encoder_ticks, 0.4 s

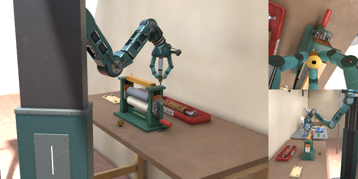R joints 45 29 104 -12 -95 -166, 399 -353 257, 0 1 -100, -44 90 1, 22, tips 0 -19 152, 18 10 152, -17 10 151. Torso joints 782. Base. Camera -1183 -336 574, 97 7 -24, 7 -100 1
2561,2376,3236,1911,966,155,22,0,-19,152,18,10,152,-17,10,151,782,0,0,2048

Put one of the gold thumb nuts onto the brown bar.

2560,2369,3237,1907,975,156,8,0,-3,144,-3,1,141,3,3,141,782,0,0,2048
